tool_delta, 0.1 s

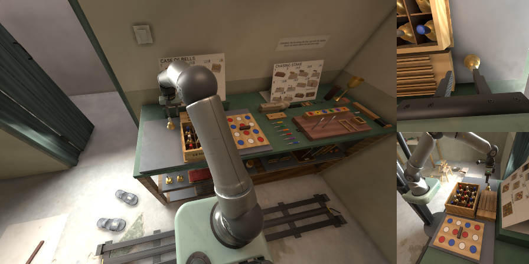R -153 549 589, 0 100 0, -98 0 -19, 40. Camera 702, 0 77 63, 100 0 0

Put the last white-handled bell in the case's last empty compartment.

R483526516500500500500
